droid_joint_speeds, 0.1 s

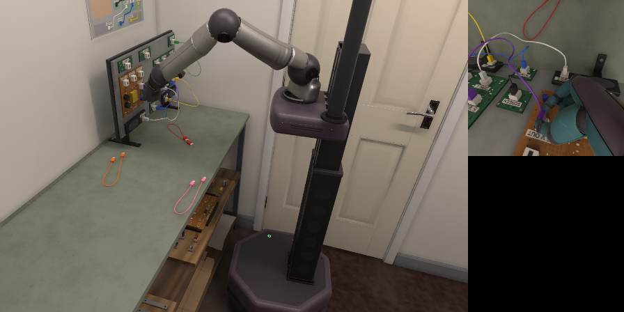R joints -32 64 -40 83 -30 18 -91, 704 -96 1091, 71 -70 -6, -8 1 -100, 3, tips 17 35 124, 15 61 125, 7 45 63, -10 43 56, -22 41 51. Torso joints 865. Base. Camera 120 1258 1667, 11 -84 -53, -98 -17 7

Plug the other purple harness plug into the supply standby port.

[0.02, 0.01, 0.01, -0.03, 0.00, 0.01, -0.01, 1.00, 0.000, 0.000, 0.000, 0.000, 0.000, 0.000, 0.000, 0.000, 0.000, 0.000, 0.000, 0.000, 0.000, 0.000, 0.000, 0.000, 0.000, 0.000, 0.00]
